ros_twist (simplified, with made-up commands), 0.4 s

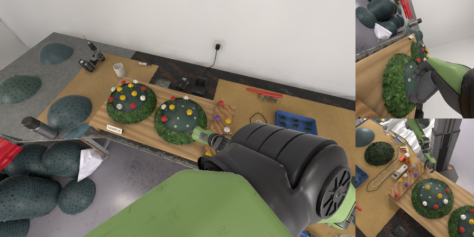R 309 -301 241, 44 -40 -80, 75 65 8, 41, tips 15 19 125, 24 75 125, 6 75 125, -10 40 66. Head -33 60. Camera 105 -37 940, 42 -27 -87, -54 -84 0

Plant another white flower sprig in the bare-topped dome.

twist: {linear: {x: -0.184, y: -0.134, z: -0.054}, angular: {x: 0.48, y: 0.30, z: 0.34}}
gripper: {position: 0.041}
thumb: {thumb_x: 0.000, thumb_y: 0.000, thumb_z: 0.000}
index: {index_x: 0.000, index_y: 0.000, index_z: 0.000}
middle: {middle_x: 0.000, middle_y: 0.000, middle_z: 0.000}
ring: {ring_x: 0.000, ring_y: 0.000, ring_z: 0.000}
head: {pan: 0.00, tilt: 0.00}
